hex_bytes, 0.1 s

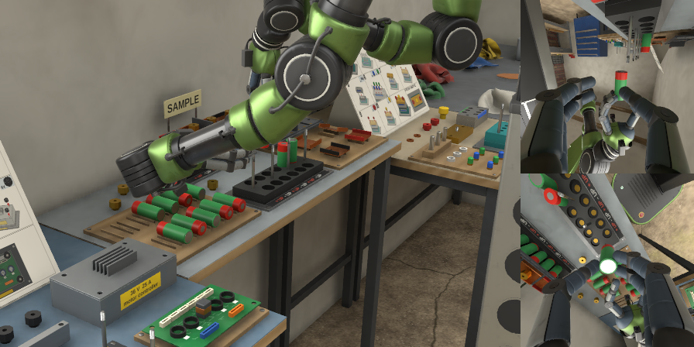R 15 430 1410, 0 100 0, 45 0 -89, 17, tips 0 -18 145, 12 16 146, -12 16 146. L -35 479 1341, 84 14 53, -52 -9 85, 34, tips 0 26 145, 12 -25 147, -12 -25 147. Base. Camera 1463, 1 37 93, 100 -2 0

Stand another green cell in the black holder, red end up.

8A37487F080B80F802FB680080080080080080080080080083A7B779289B8FB8B0BBC80080080080080080080080D800800800800
